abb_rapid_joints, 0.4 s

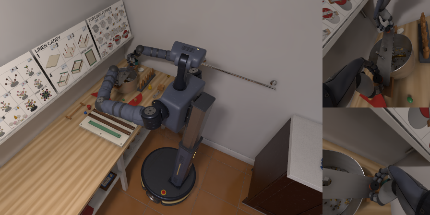R joints 73 41 -69 75 51 -68 43, 701 -284 1002, 0 -1 -100, 99 -14 0, 35, tips 15 21 124, 24 72 125, 6 72 125, -10 41 62, -22 40 57. L joints 79 16 -80 77 63 -60 25, 633 -36 1002, 0 1 -100, -79 61 0, 37, tips 15 -21 124, 24 -72 126, 6 -73 126, -10 -40 63, -22 -40 56. Torso joints 742. Base. Camera -334 761 2090, 36 -56 -75, -79 -60 7
T_ROB_R: MoveAbsJ [73.0,41.1,-69.4,75.5,50.7,-67.5,43.0], vmax, fine, tool0;
T_ROB_R: g_MoveTo 35.4;
T_ROB_R: Set_thumb [14.6,21.3,124.0];
T_ROB_R: Set_index [23.8,72.0,125.1];
T_ROB_R: Set_middle [5.6,71.6,124.7];
T_ROB_R: Set_ring [-10.0,40.8,62.0];
T_ROB_R: Set_little [-21.8,39.5,56.6];
T_ROB_L: MoveAbsJ [78.6,15.9,-80.3,76.8,62.7,-59.9,25.4], vmax, fine, tool0;
T_ROB_L: g_MoveTo 36.8;
T_ROB_L: Set_thumb [15.2,-20.8,124.2];
T_ROB_L: Set_index [24.2,-72.3,125.6];
T_ROB_L: Set_middle [6.2,-72.8,125.8];
T_ROB_L: Set_ring [-9.7,-40.4,63.3];
T_ROB_L: Set_little [-21.8,-39.8,56.5];
Set_torso [741.7];
Set_base [0.0,0.0,0.0];

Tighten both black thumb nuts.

T_ROB_R: MoveAbsJ [72.8,41.3,-65.3,62.8,82.3,-59.7,-16.1], vmax, fine, tool0;
T_ROB_R: g_MoveTo 35.8;
T_ROB_R: Set_thumb [14.7,21.0,124.1];
T_ROB_R: Set_index [23.7,72.1,125.1];
T_ROB_R: Set_middle [6.6,72.6,124.7];
T_ROB_R: Set_ring [-10.0,40.2,65.6];
T_ROB_R: Set_little [-21.6,39.6,58.4];
T_ROB_L: MoveAbsJ [78.9,8.3,-82.1,76.8,43.3,-80.6,71.0], vmax, fine, tool0;
T_ROB_L: g_MoveTo 35.5;
T_ROB_L: Set_thumb [15.3,-21.7,124.2];
T_ROB_L: Set_index [24.2,-71.3,125.6];
T_ROB_L: Set_middle [6.2,-71.9,125.8];
T_ROB_L: Set_ring [-9.7,-40.4,65.1];
T_ROB_L: Set_little [-20.8,-39.3,59.2];
